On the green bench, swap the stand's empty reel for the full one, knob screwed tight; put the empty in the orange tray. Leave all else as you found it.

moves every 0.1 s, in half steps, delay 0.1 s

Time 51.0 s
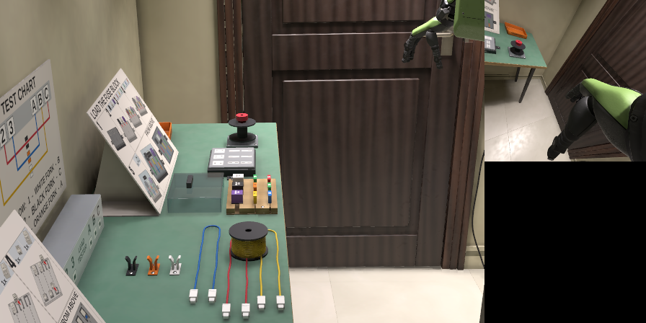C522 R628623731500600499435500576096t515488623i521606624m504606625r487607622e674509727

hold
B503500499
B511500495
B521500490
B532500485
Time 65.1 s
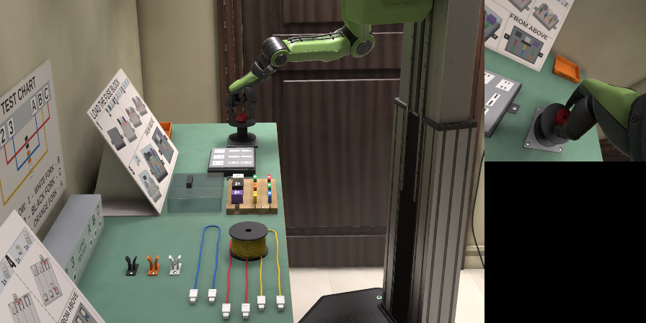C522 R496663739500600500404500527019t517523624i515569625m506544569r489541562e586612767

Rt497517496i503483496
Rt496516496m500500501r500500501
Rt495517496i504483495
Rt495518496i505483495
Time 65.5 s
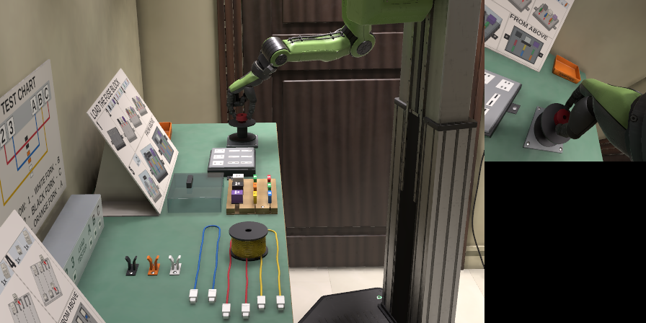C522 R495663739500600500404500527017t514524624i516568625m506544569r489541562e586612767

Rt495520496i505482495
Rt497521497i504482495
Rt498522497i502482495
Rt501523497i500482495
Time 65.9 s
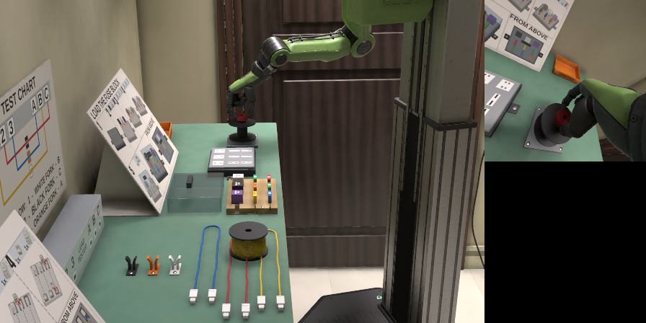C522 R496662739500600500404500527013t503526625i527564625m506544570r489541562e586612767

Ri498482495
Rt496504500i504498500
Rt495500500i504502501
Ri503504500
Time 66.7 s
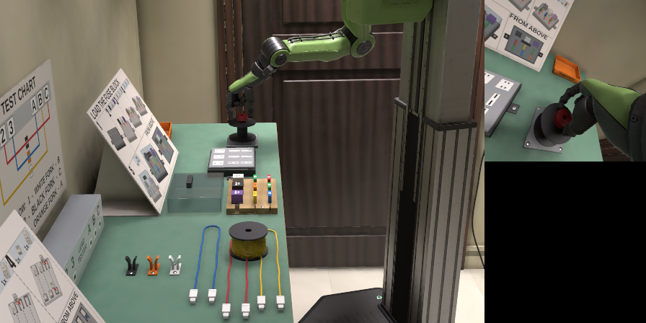C522 R496663739500600500404500527020t506523625i525571625m506544570r489541562e586612767

Rt512501499i490498499
Rt505511498i497489498
Rt501518497i501482497
Rt497517496i503483496
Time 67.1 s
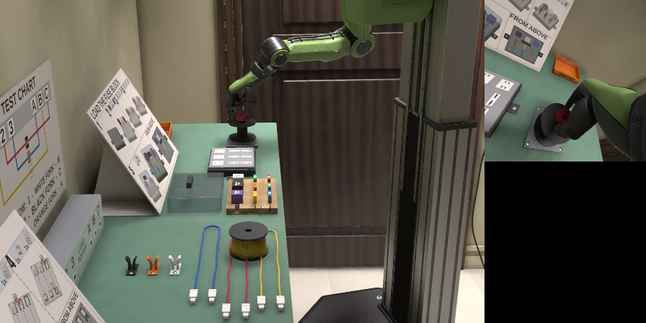C522 R496663739500600500404500527018t517524624i515569625m506544570r489541562e586612767

Rm500500501
Rt496517496i504483495
Rt496518496i504483495
Rt496519496i505483495
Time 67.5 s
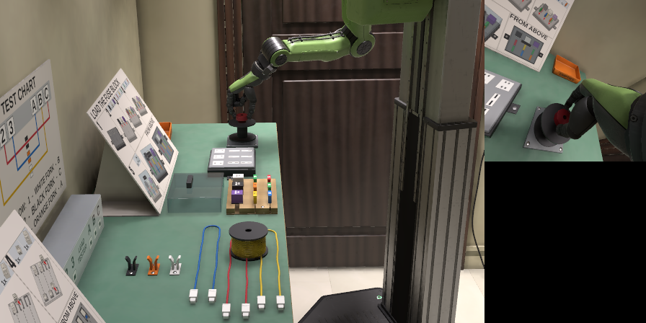C522 R495663739500600500404500527017t512524624i518568625m506544570r489541562e586612767

Rt496521496i504482495
Rt498522497i503482495
Rt500522497i501482495
Rt502522497i498482495
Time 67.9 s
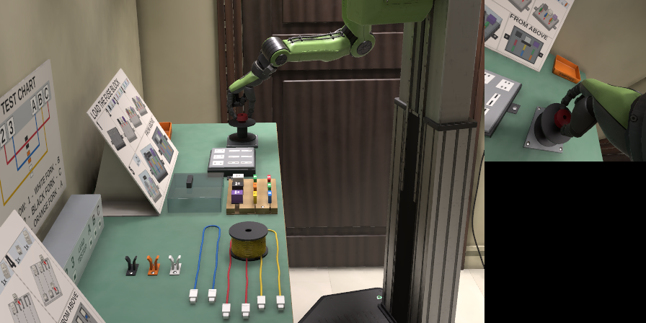C522 R496663739500600500404500527011t502527625i529563625m506544570r489541562e586612767

Rt496505500i504497500
Rt496502500i504501500
Rt496500499i504503500
Rt499498500i501505500
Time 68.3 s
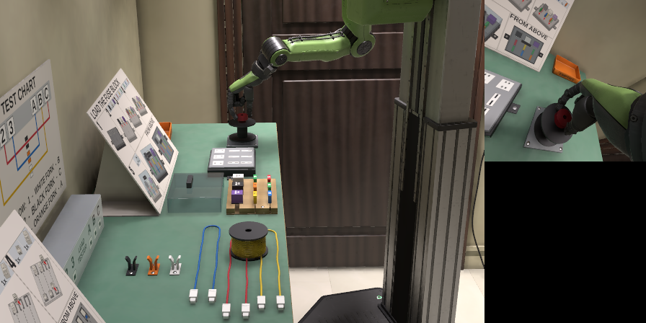C522 R496663739500600500404500527009t496529625i534562625m506544570r489541562e586612767

Rt507493500i494508500
Rt516491500i486509500
Rt520492500i482507500
Rt514498499i487501500
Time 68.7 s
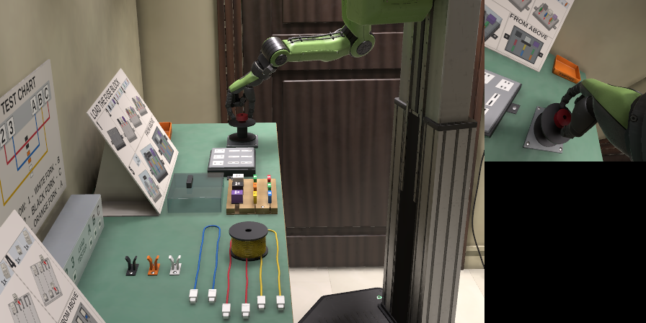C522 R496663739500600500404500527022t510521625i521572625m506544570r489541562e586612767

Rt507507499i494493499
Rt502515497i500485497
Rt501518496i502482496
Rt497516496
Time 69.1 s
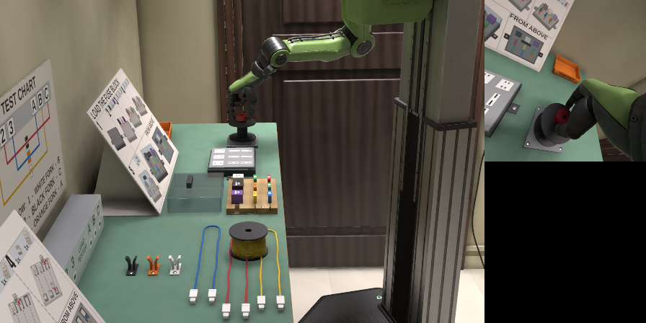C522 R496663739500600500404500527018t516524624i515569625m506544570r489541562e586612767

Rt496516496i503483496
Rt496517496i505483495
Rt496519496i506483495
Rt496520496i505482495
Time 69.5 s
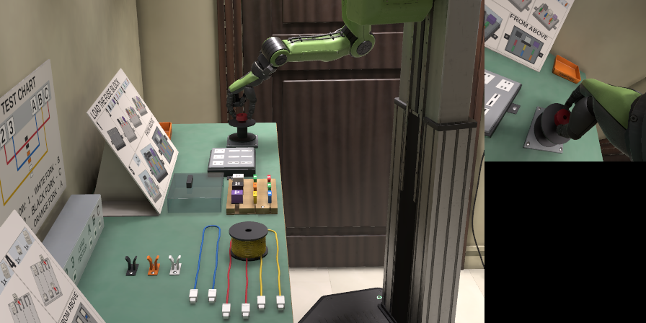C522 R495663739500600500404500527017t511524624i520567625m506544570r489541562e586612767

Rt497521497i503482495
Rt499522497i502482495
Rt501522497i500482495
Rt504522497i497483495
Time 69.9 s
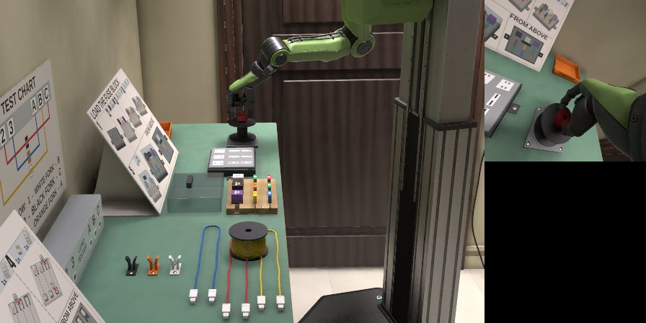C522 R496663739500600500404500527009t500529624i530562625m506544570r489541562e586612767

Rt496503500i503499500
Rt495500500i504503501
Rt497498500i504504500
Rt504495500i498507500
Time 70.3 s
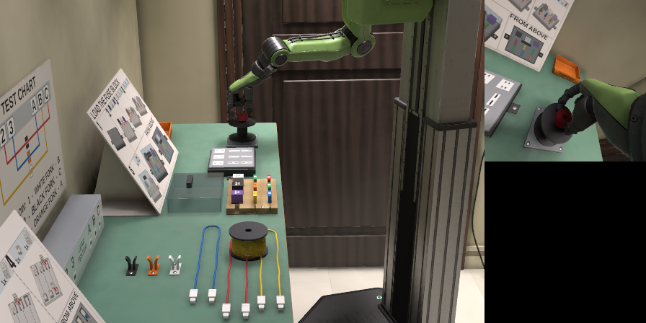C522 R496663739500600500404500527010t495529624i534563625m506544570r489541562e586612767

Rt513491500i489509500
Rt518491500i482508500
Rt517495500i484504500
Rt510503499i491496499
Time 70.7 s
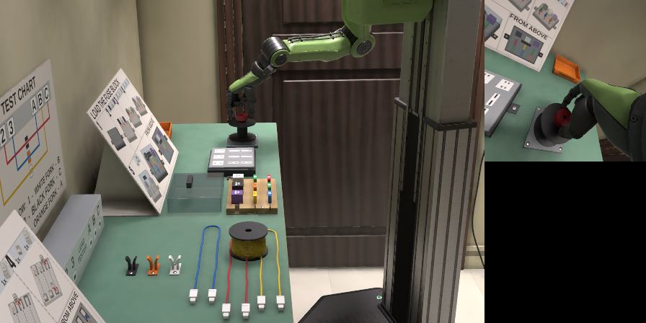C522 R496663739500600500404500527023t513520625i517573625m506544570r489541562e586612767

Rt504512498i498487498
Rt501518496i502482496
Rt497517496i503483496
hold
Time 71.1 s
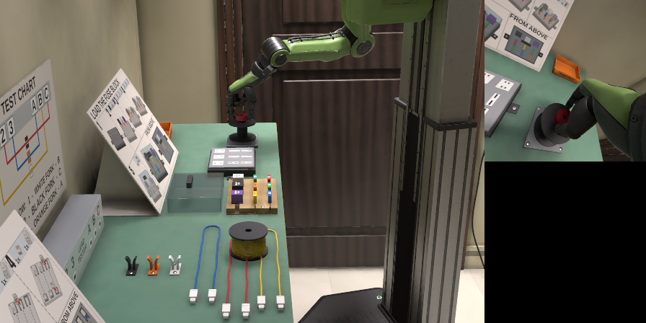C522 R496663739500600500404500527018t516524624i515569625m506544570r489541562e586612767

Rt496517496i504483495
Rt496518496i505483495
Rt496520496i505482495
Rt497521496i504482495
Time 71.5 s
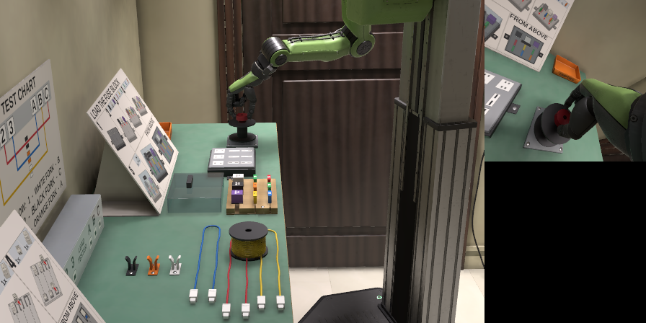C522 R495663739500600500404500527016t509524624i521567625m506544570r489541562e586612767

Rt499522497i503482495
Rt500522497i501481495
Rt503522497
Rt496504500i503498500
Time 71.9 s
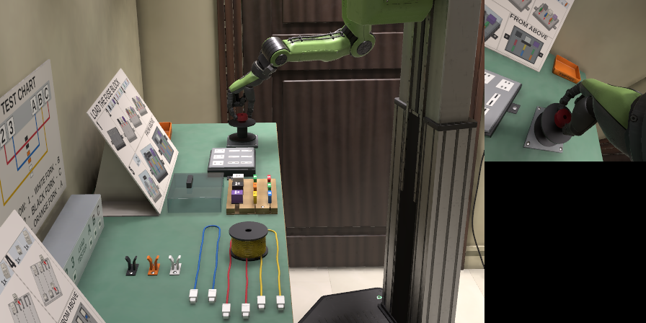C522 R496663739500600500404500527008t500530624i531561625m506544570r489541562e586612767

Rt496501500i504502500
Rt496499500i504503501
Rt500497500i500505500
Rt508492500i492508500
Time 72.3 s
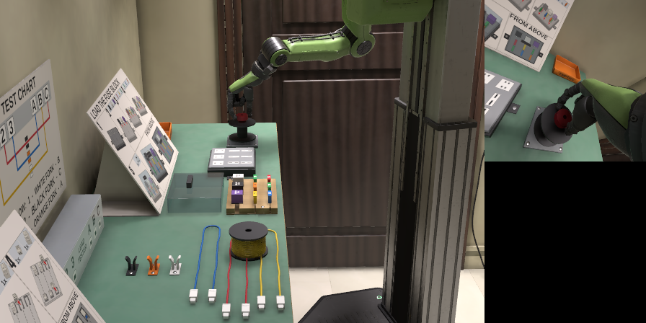C522 R495663739500600500404500527011t495529625i534564625m506544570r489541562e586612767

Rt517491500i484509500
Rt519493500i482507500
Rt513499499i488500499
Rt506509498i496491498
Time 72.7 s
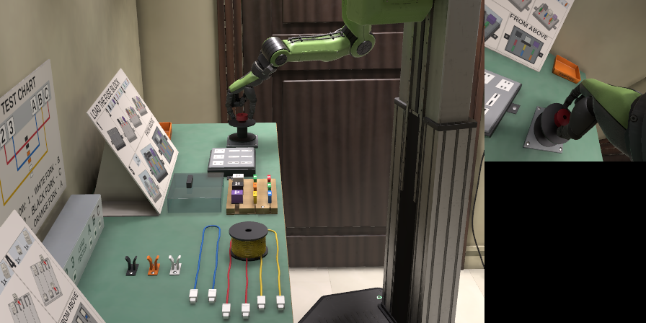C522 R496663739500600500404500527023t515521625i515573625m506544570r489541562e586612767

Rt502516497i502483497
Rt501518497i502482497
Rt497517496i503483496
Rt496517496
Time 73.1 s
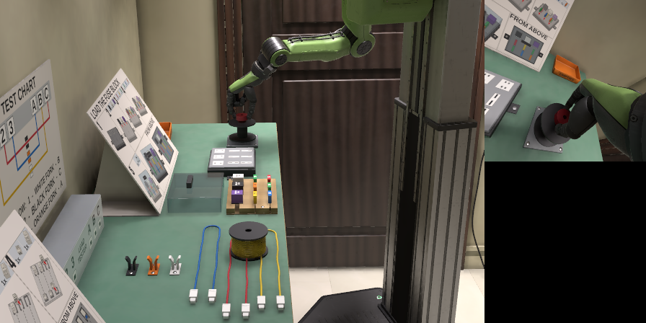C522 R495663739500600500404500527018t516524625i515569625m506544570r489541562e586612767

Rt496518496i505483495
Rt495519496i505482495
Rt496520496i505482495
Rt497522497i503481495
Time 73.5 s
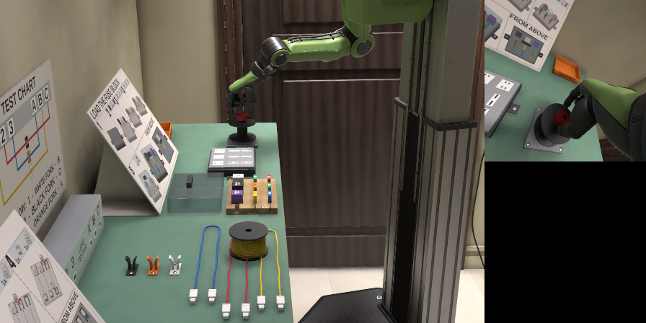C522 R496663739500600500404500527016t508525625i523567625m506544570r489541562e586612767

Rt499522497i501481495
Rt501522497i499481495
Rt504521497
Rt496502500i504500500
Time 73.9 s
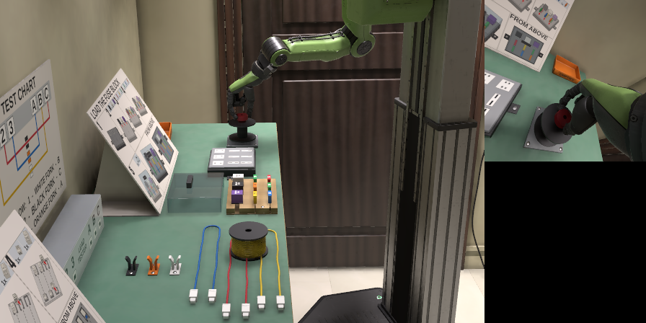C522 R496662739500600500404500527007t499530624i531561625m506544570r489541562e586612767

Rt495499500i504503500
Rt498498500i503505500
Rt505494500i496508500
Rt514491500i487509500
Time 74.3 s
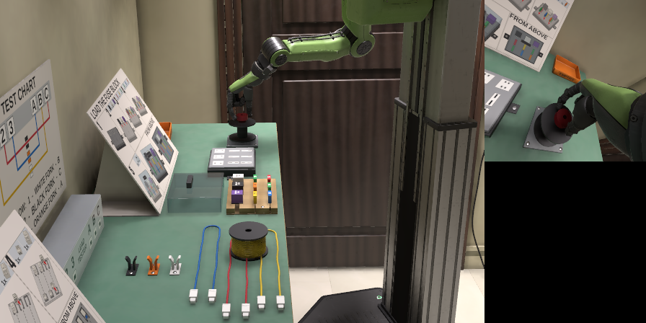C522 R495663740500600500404500527012t496528625i533566625m506544570r489541562e586612767

Rt519491500i482508500
Rt516496500i486503500
Rt509505499i493494499
Rt503514497i499486497
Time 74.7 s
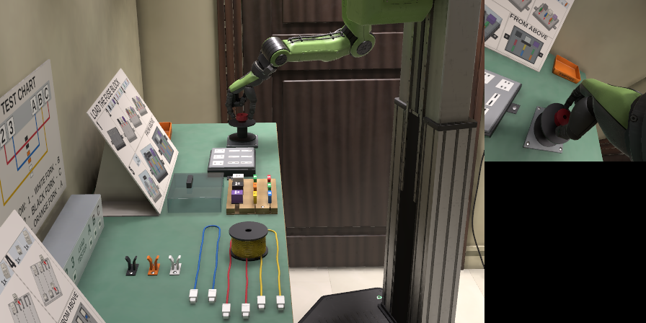C522 R496663739500600500404500527021t516521625i515572625m506544570r489541562e586612767

Rt501519496i502482496
Rt497517496i503483496
Rt496517496
Rt496517496i504483495
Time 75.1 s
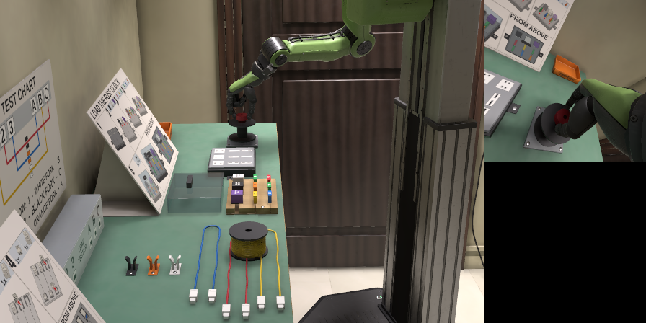C522 R496663739500600500404500527018t515524624i516569625m506544570r489541562e586612767

Rt496519496i505483495
Rt495520496i505482495
Rt496521496i504482495
Rt498522497i502481495
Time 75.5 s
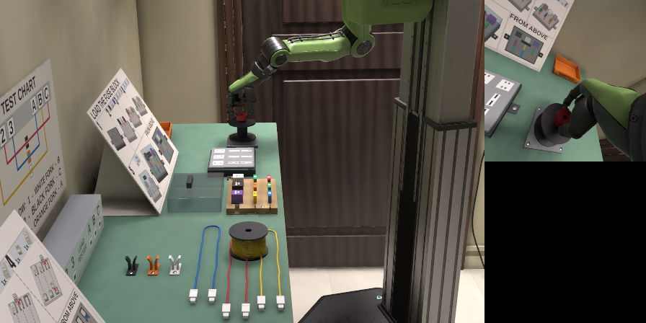C522 R496663739500600500404500527015t506525625i524566625m506544570r489541562e586612767

Rt500523497i500481495
hold
Rt496504500i503498500
Rt496500500i504502500
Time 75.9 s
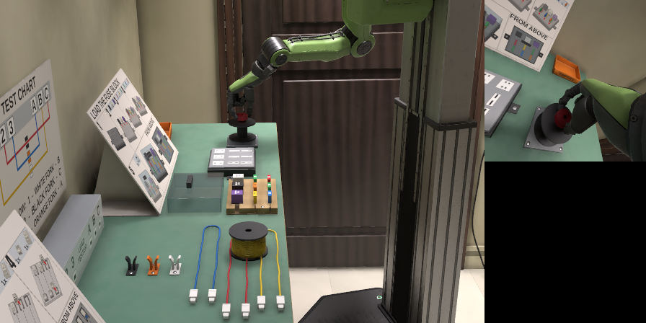C522 R496662739500600500404500527008t498530625i531561625m506544570r489541562e586612767

Rt497499500i504503500
Rt502496500i499506500
Rt510492500i490509500
Rt518491500i483509500
